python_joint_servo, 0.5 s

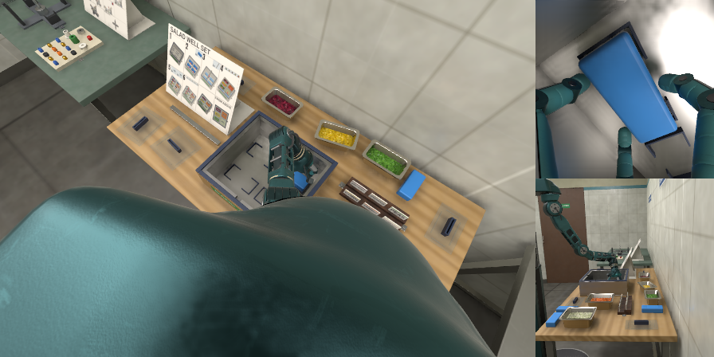R joints -27 26 53 -40 -86 -77, 486 124 34, 0 -1 -100, -33 94 -1, 86, tips 0 -52 152, 45 26 153, -44 25 152. Torso joints 808. Base. Camera 82 29 880, 35 20 -91, 49 -87 0
arm.servo_j([-0.467, 0.446, 0.926, -0.701, -1.505, -1.347])
arm.gripper.move(0.086)
arm.move_thumb(0.000, -0.052, 0.152)
arm.move_index(0.045, 0.026, 0.153)
arm.move_middle(-0.044, 0.025, 0.152)
torso.move(0.808)
base.move(0.000, 0.000, 0.000)

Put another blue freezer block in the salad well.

arm.servo_j([-0.468, 0.422, 1.030, -0.699, -1.566, -1.398])
arm.gripper.move(0.091)
arm.move_thumb(0.000, -0.054, 0.153)
arm.move_index(0.047, 0.027, 0.153)
arm.move_middle(-0.046, 0.027, 0.152)
